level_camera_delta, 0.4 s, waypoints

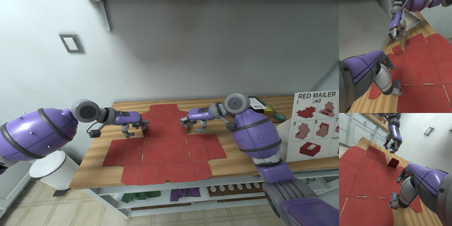R 99 396 353, -16 98 7, -92 -17 35, 20, tips 16 22 106, 17 71 108, 6 43 74, -10 40 66. L -138 396 335, 15 98 9, -86 18 -48, 21, tips 17 -22 107, 17 -72 108, 6 -44 75, -10 -40 66. Base. Head -4 40. Camera 488, 0 64 77, 100 0 0

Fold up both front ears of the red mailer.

R546517416499499500503t500498500i500502500m500500500r500500500 L467517411499502500501t500500500i500499500m500500500r500500500 B500500500
